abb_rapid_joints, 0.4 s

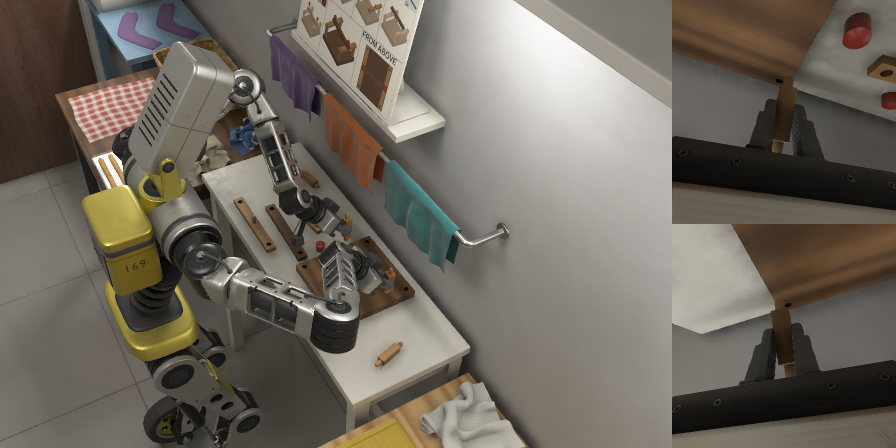R joints 103 64 -124 128 -145 57 -90, 470 -248 102, 67 0 -74, 6 100 6, 19. L joints 116 -7 -129 103 -117 59 -52, 472 -42 103, 66 0 -75, -7 100 -6, 19. Torso joints 434. Base. Camera -246 -1232 1485, 36 61 -70, 87 -49 1
T_ROB_R: MoveAbsJ [103.4,63.8,-123.6,127.9,-144.5,57.5,-89.9], vmax, fine, tool0;
T_ROB_R: g_MoveTo 18.9;
T_ROB_L: MoveAbsJ [115.9,-6.9,-129.5,103.0,-117.1,59.0,-51.6], vmax, fine, tool0;
T_ROB_L: g_MoveTo 18.9;
Set_torso [434.0];
Set_base [0.0,0.0,0.0];

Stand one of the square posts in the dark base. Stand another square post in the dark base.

T_ROB_R: MoveAbsJ [100.1,59.7,-122.3,122.4,-148.7,55.2,-91.4], vmax, fine, tool0;
T_ROB_R: g_MoveTo 0.1;
T_ROB_L: MoveAbsJ [110.0,-6.3,-128.3,97.2,-122.9,62.0,-59.5], vmax, fine, tool0;
T_ROB_L: g_MoveTo 0.4;
